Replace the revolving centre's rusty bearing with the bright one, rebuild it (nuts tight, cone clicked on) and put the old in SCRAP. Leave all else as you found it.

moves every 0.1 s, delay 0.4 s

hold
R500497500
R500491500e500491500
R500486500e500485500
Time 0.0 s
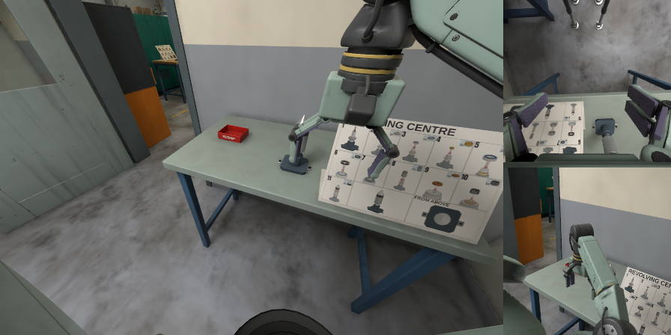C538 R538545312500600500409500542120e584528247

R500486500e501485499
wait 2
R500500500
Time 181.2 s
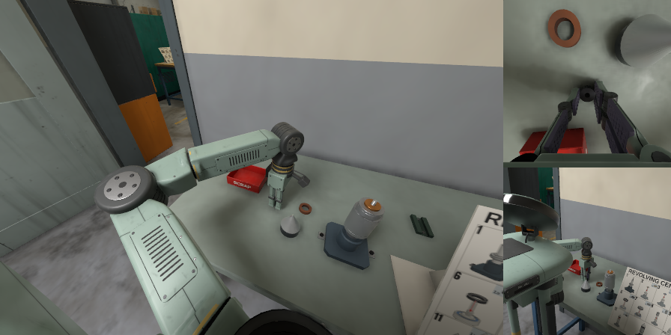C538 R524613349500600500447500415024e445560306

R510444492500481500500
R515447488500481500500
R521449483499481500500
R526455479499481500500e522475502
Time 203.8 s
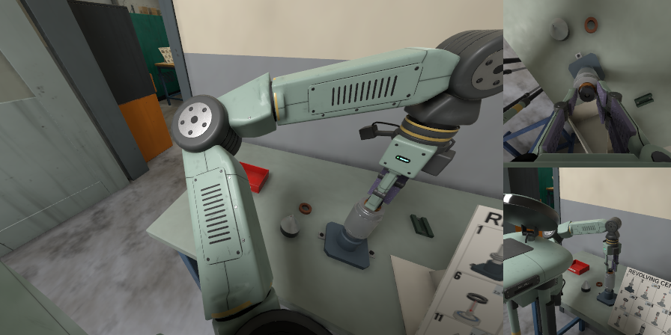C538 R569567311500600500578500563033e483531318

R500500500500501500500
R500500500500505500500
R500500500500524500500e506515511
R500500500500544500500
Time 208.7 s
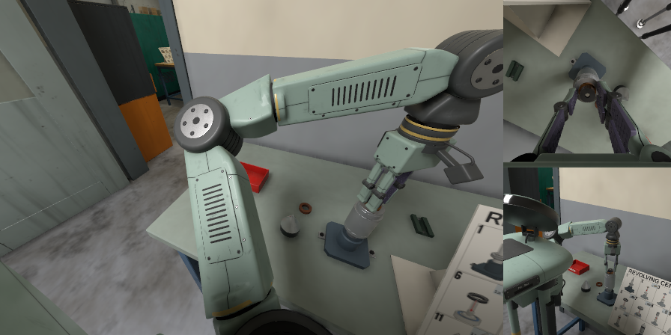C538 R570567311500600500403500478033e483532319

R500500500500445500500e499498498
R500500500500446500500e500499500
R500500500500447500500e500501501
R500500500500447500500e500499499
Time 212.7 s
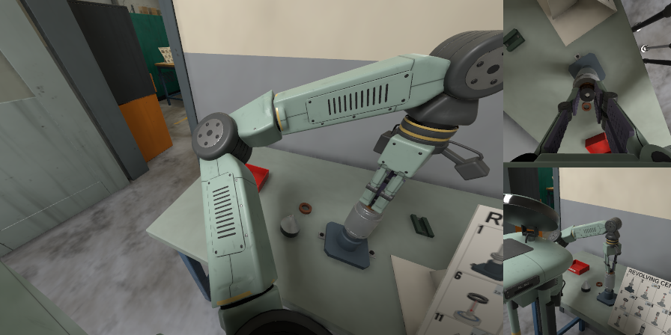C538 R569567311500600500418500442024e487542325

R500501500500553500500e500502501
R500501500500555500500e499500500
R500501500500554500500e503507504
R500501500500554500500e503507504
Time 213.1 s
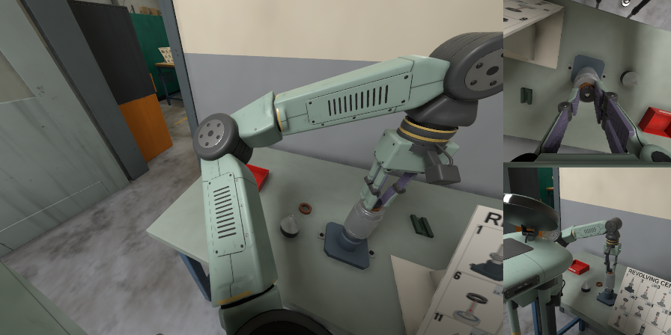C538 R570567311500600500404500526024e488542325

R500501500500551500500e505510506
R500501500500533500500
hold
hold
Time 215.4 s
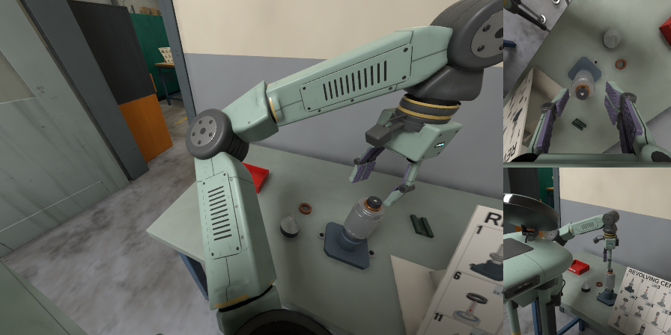C538 R563559313500600500465500594066e483539322

R466533511500482501500e463512478
R473541509500481500500e466510476
R481547506500481500500e472503475
R489546503500482501500e481502482
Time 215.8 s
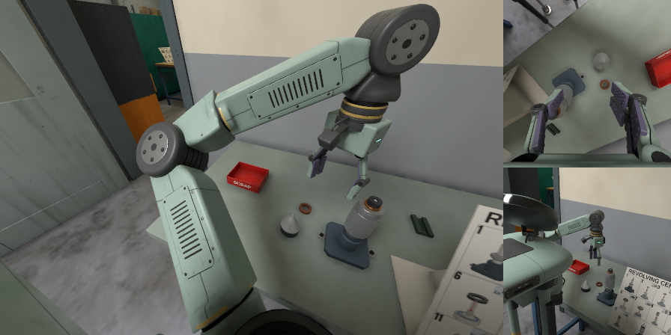C538 R546562319500600500444500583079e463542314

R495541502500481500500e488505490
R498531501500483500500
R499517500500489500500
hold
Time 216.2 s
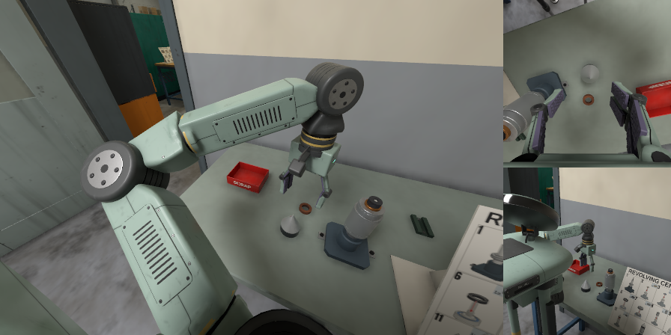C538 R533579323500600500422500562079e449545304

R500500500
hold
R500501500500500500495
R500509500
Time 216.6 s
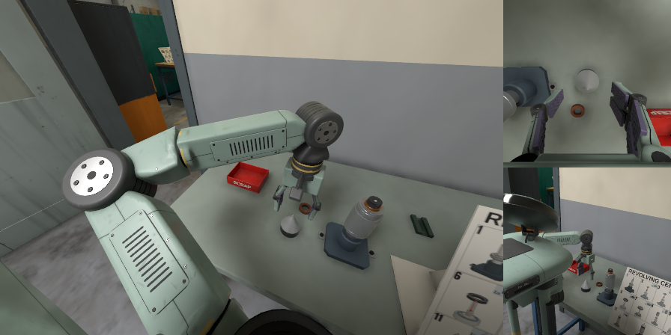C538 R531592324499600499410500544079e445547301

R500518500
R500523500
R501524501
R500523500
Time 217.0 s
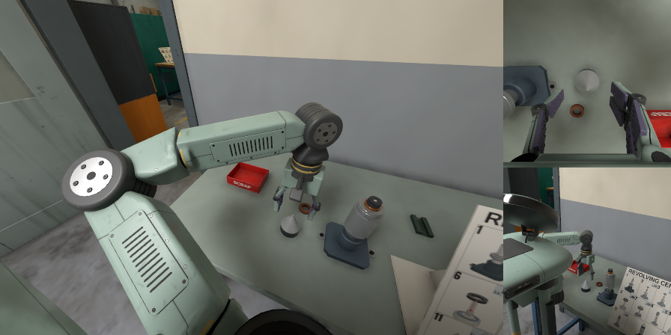C538 R531593324500600500409500542078e445547301

R500523500
R500522500e497507500
R500520500
R500513500
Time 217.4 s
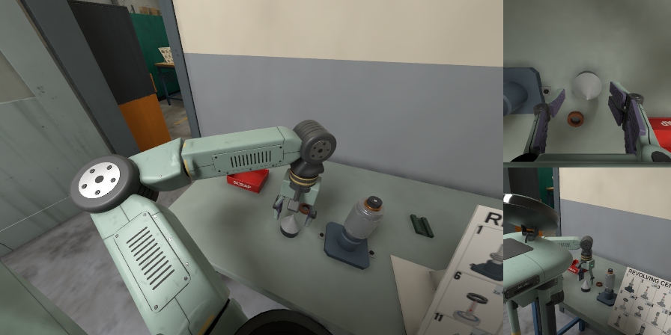C538 R531601324500600499409500542074e445551302

hold
hold
hold
R500500500500500500472
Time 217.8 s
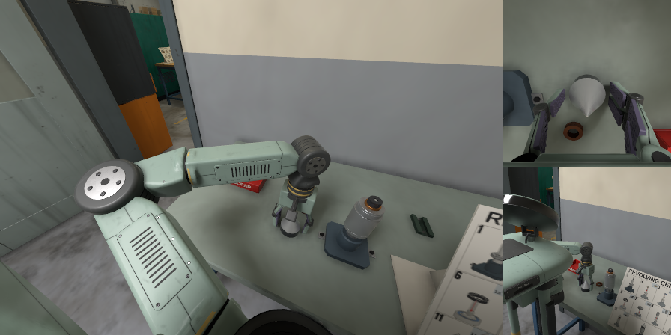C538 R531611324500600499409500542074e444554303

hold
hold
hold
hold
hold
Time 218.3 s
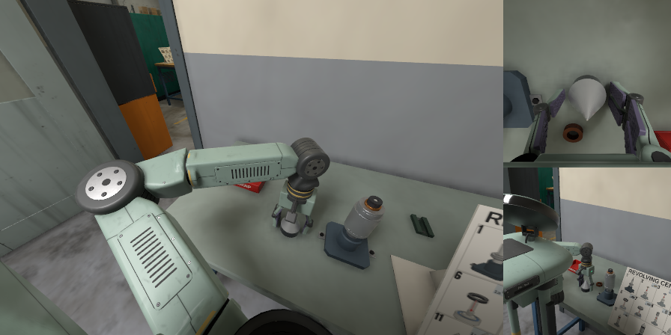C538 R531611324500600499409500542074e444554303

hold
hold
hold
hold
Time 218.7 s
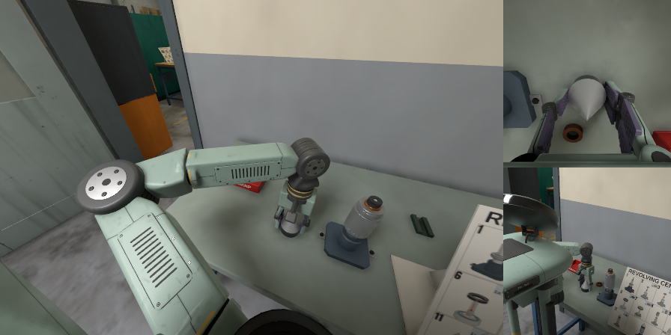C538 R531612324500600499409500542058e444554303

R500492500
R500477499
R501461499
R502449499
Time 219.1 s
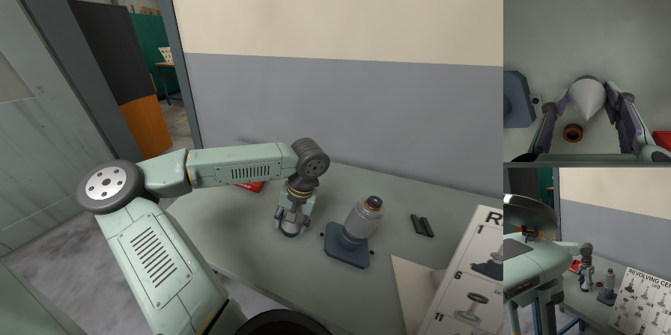C538 R531612324500600499409500542058e444554303

R504444499500500500500
R507442498e513471497
R512445496e517469499
R517447494e521470502
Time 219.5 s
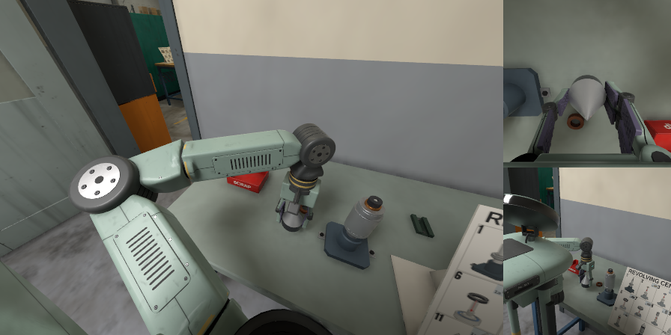C538 R532601324500600500409500542058e444551302

R524450493e526471504
R530455491e532478513
R538461488e539483520
R545470485e545489525
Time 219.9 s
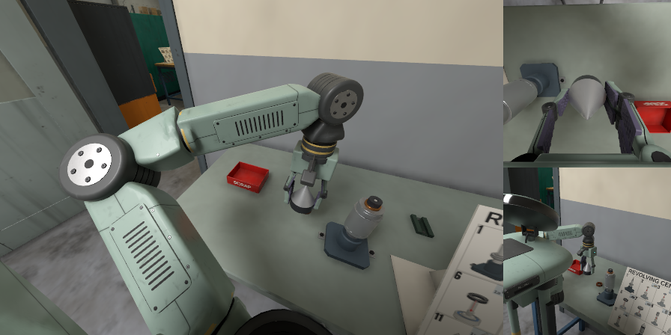C538 R535578322500600500409500542058e449540301

R548481484e548494525
R550490483e551501527
R542501486e541502521
R529511491
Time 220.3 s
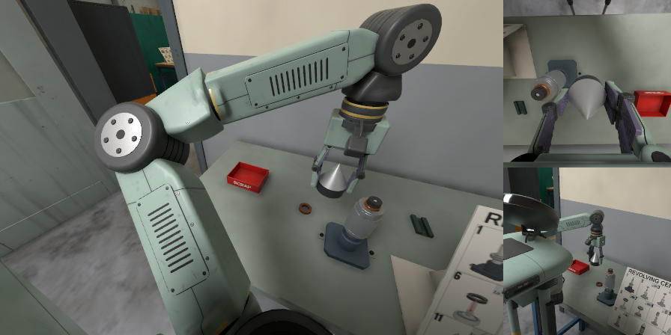C538 R548560318500600500409500542058e462531306

R514513496
R504507499
hold
hold
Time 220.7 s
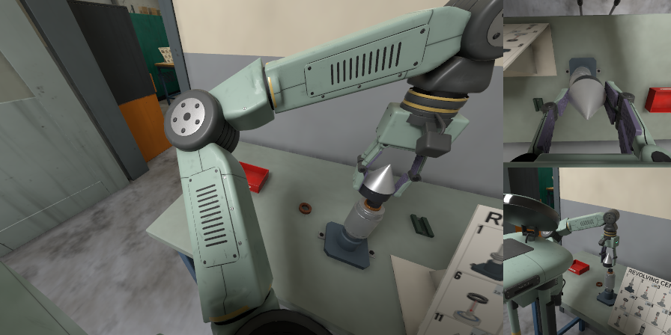C538 R567558312499600500409499542058e482529316

hold
R500507500
R500516500
R500519500
R500517500
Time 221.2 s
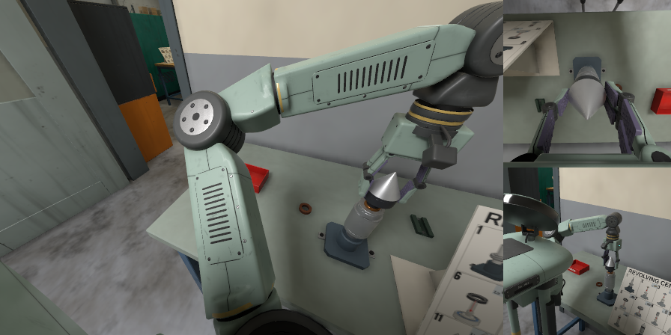C538 R569561311500600500409500542058e485530317

R500515500
R500513500
R500511500
R500509499
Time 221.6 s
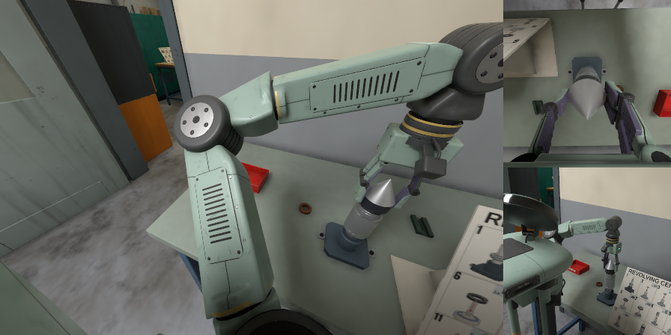C538 R569565311500600500409500542058e484532318

R500510499
R500514499
R500514499
hold
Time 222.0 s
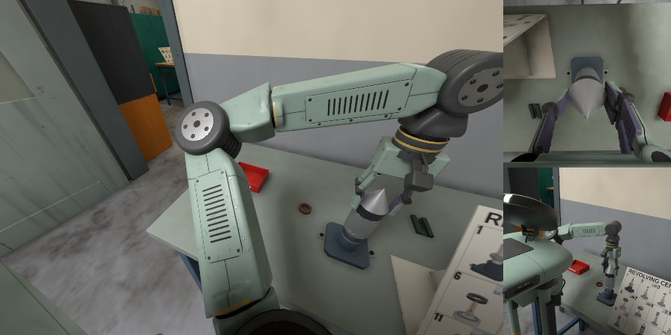C538 R570572311500600500409500542058e483535320

hold
hold
R500503499
R500497499e500496497
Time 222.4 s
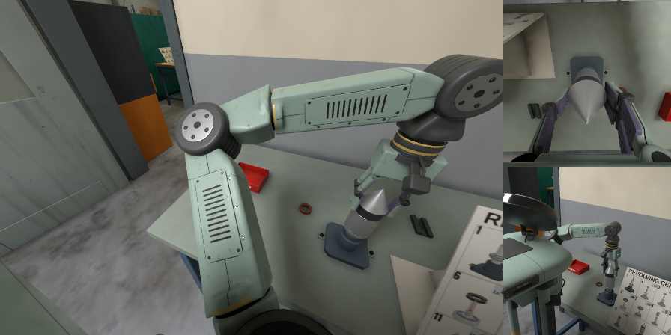C538 R570573312500600501409500542058e483535320

R500496499
hold
hold
R500497499500500500510
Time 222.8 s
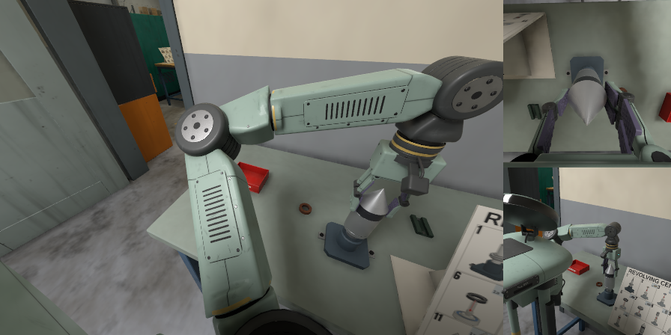C538 R570573312500600501409500542058e483536320

hold
hold
hold
hold
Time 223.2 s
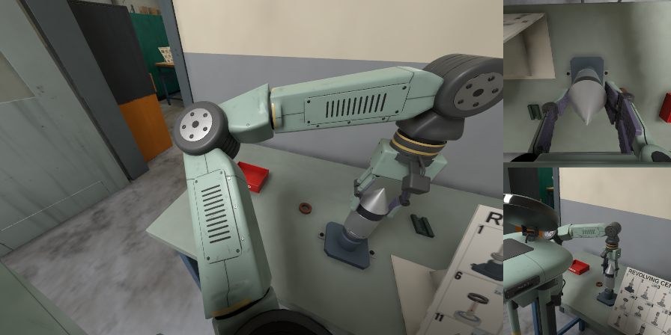C538 R569573311500600500409500542058e482535319

hold
R500484500
R500467500
R500455500
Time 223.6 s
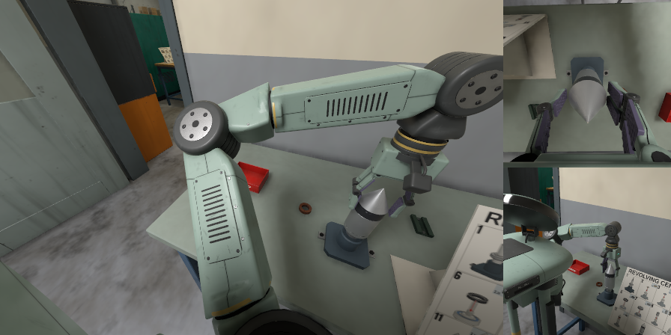C538 R569572311500600500409500542068e482535319

R499453501e509480490
R495463507e505485491
R490475515
R481490529
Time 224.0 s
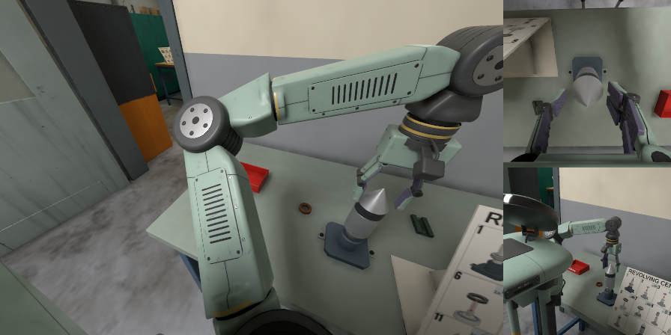C538 R569563311500600500409500542068e484532318

R474502539
R471515542
R473526539e476523505
R477537534e476526505
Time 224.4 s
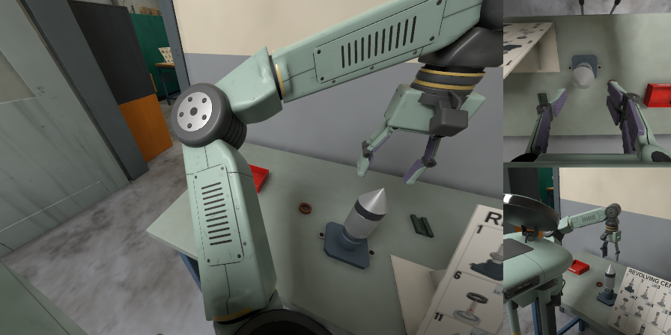C538 R567549316500600500409500542068e485527315

R481544527e478527505
R486549521e480526503
R490552516e479515496
R492555512e481514496
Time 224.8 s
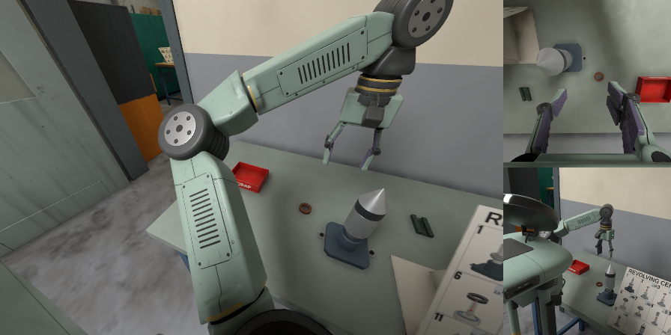C538 R555557332500600499409501542068e477535318

R494554508e485519500
R496556505
R497555503
R499547501
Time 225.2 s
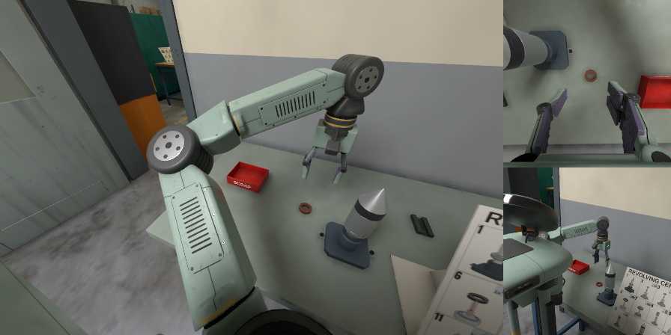C538 R550575340500600499409500542068e468545318

R500536500
R500520500
hold
hold
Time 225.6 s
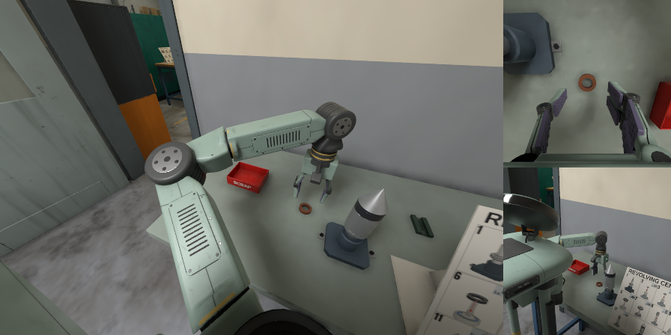C538 R548601342500600499409500542068e463555319

hold
R500510500500500500489
R500518500
R500515500
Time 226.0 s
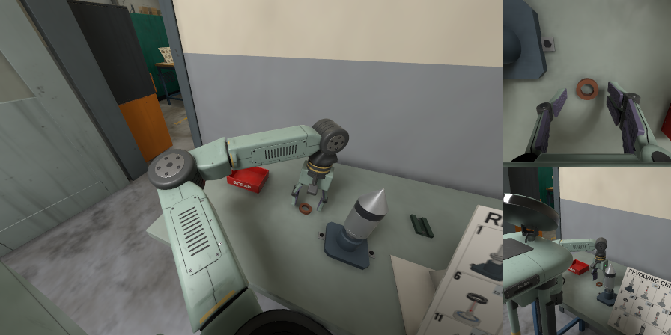C538 R548608342500600500409500542068e462560320

hold
hold
hold
hold
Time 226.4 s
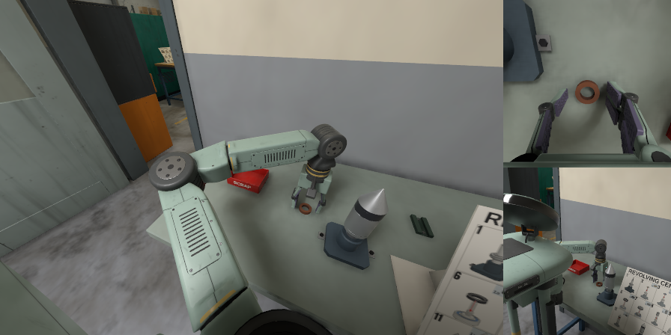C538 R548612342500600500409500542065e461561320

hold
R500500500500500500472
hold
hold
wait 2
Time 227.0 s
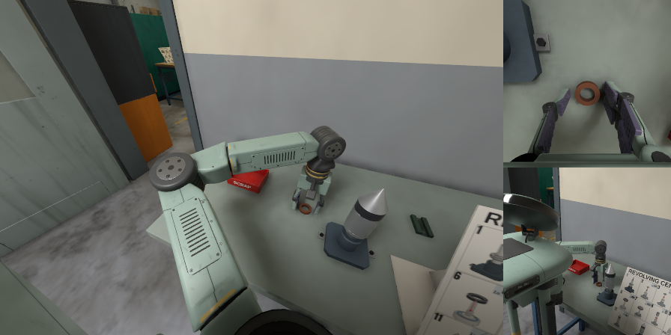C538 R548613342500600500409500542057e461562320

hold
hold
hold
R500492500500498500500
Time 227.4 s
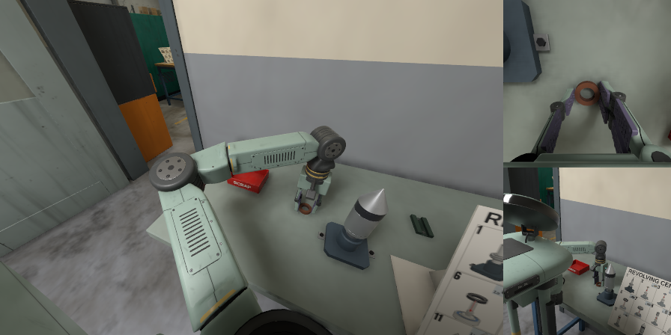C538 R548613343500600500409500542041e461562320

R500479501500495500500
R492468507500493500500
R481465515500492500500
R468470524500492500500
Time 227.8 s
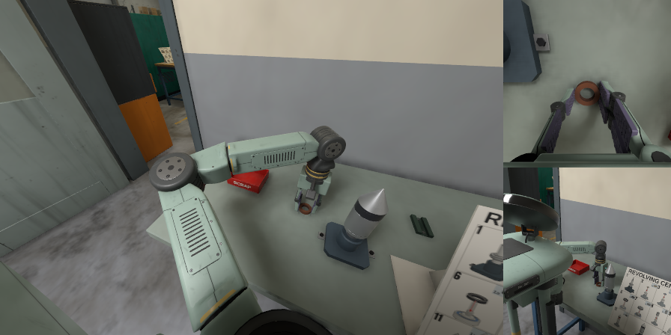C538 R548613343500600500409500542040e461562320

R460479531500492500500
R456487535500492500500
R453491537500491501500e484489483
R452495537500491501500e487483482
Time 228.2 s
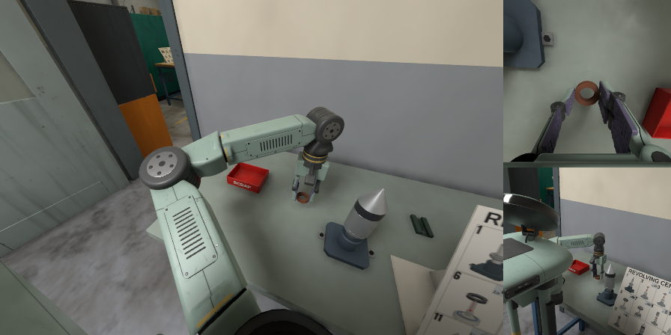C538 R543600347500600500406500533040e460557318

R454496536501492501500e490490487
R453499537501492500500e492499492
R453502537501492500500
R459507532501494501500
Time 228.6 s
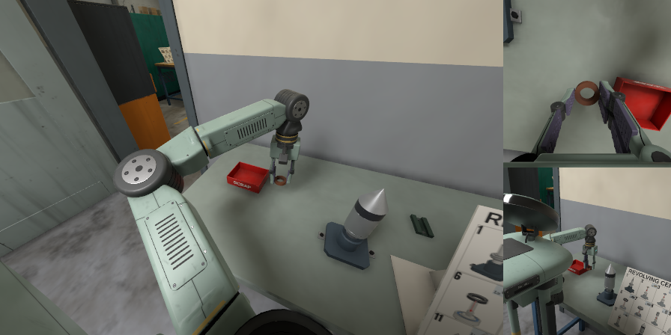C538 R525595361500600499402501521040e453554312

R470513523
R483514514
R493508506
hold
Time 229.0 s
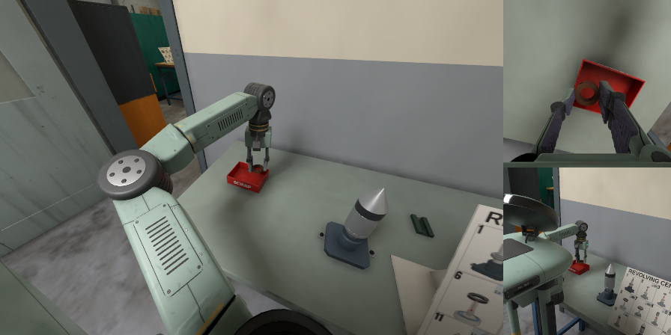C538 R505594376501600499400501510040e449552308

R501500500500500500500
hold
R497502501
R491507501
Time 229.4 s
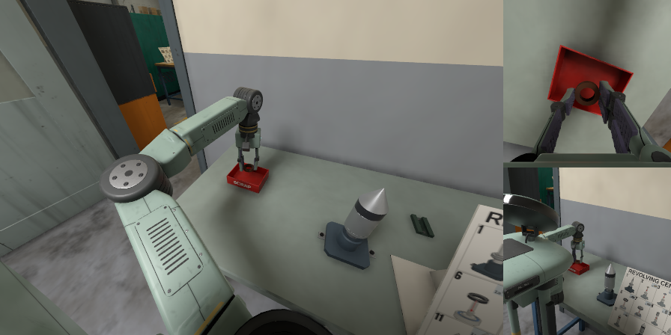C538 R499599381500600500400500509040e449555308

R490517502
R494528501
R498529500
R500523500
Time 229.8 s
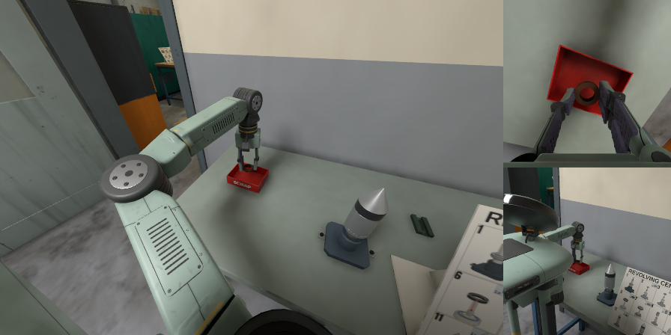C538 R498599381500600500400500509040e448555308

R500513500
R500506500
R500501500
hold
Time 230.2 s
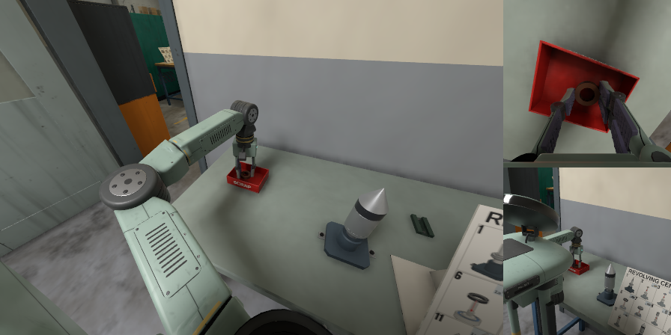C538 R496608382500600500400500509040e446560308

hold
R500501500500500500516
hold
hold
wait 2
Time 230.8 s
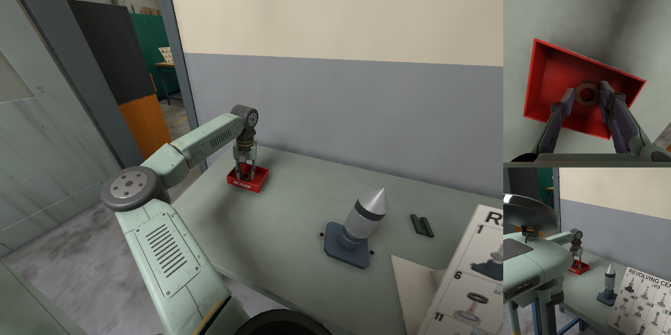C538 R496612382500600500400500509040e446562308

hold
hold
hold
R500485500500500500514
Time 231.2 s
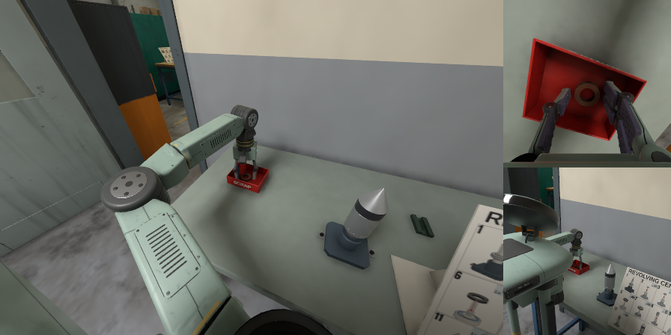C538 R496612382500600500400500509056e446562308

R500469500
R500456500
R500452500
R500448500
R500447500
R501452500
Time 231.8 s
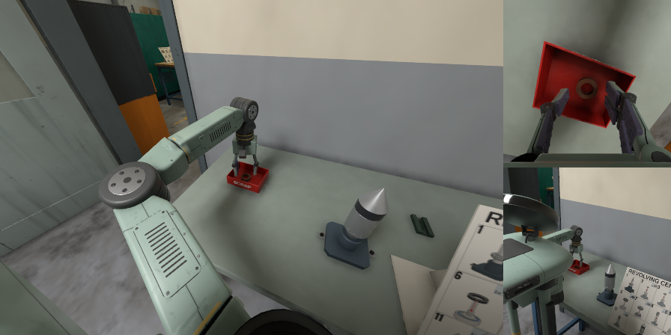C538 R496604382500600500400500509065e446559308

R500462500
R500478500
hold
hold
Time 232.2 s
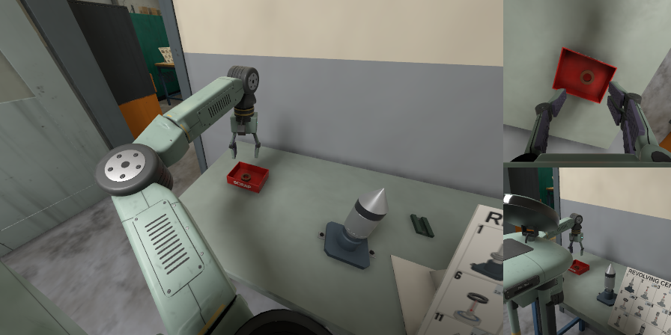C538 R496582382500600500400500509070e451549308

hold
hold
hold
hold
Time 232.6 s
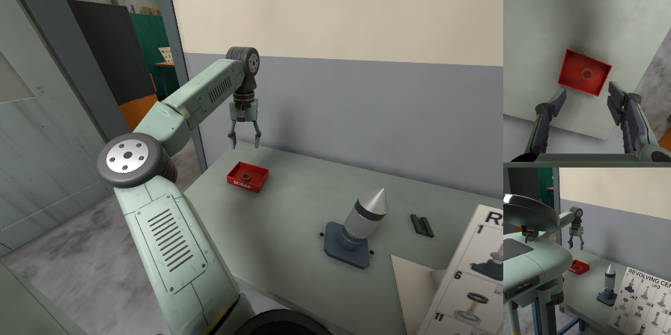C538 R496574382500600500400500509070e454544308

hold
hold
hold
hold
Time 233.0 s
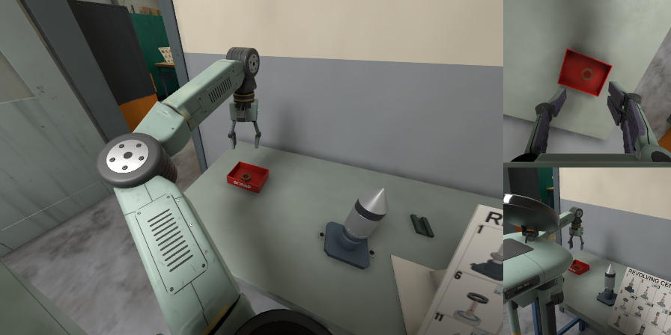C538 R496574382500600500400500509070e454544308

hold
hold
hold
hold
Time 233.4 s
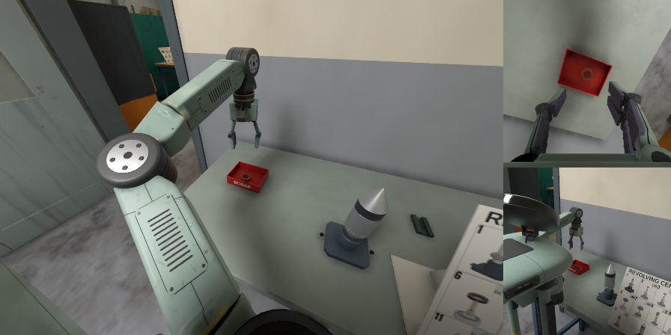C538 R496574382500600500400500509070e454544308

done
